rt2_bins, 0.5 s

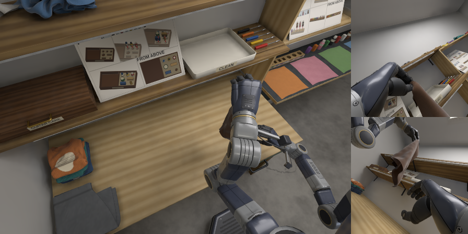R 469 -117 182, 67 65 -35, 25 24 94, 45, tips 15 17 124, 21 77 125, 4 77 125, -12 77 121, -28 80 109. L 504 58 621, 71 -50 -50, -41 28 -87, 0, tips 15 -40 126, 21 -52 126, 6 -52 127, -13 -47 122, -28 -49 109. Base. Camera 222 429 1063, 50 -22 -84, -42 -91 -1

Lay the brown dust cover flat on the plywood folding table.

0 128 134 126 132 123 129 136 128 128 128 128 128 128 128 128 128 128 128 128 128 128 128 128 128 128 128 128 128 255 128 128 128 128 128 128 128 128 128 128 128 128 128 128 128 128 128 128
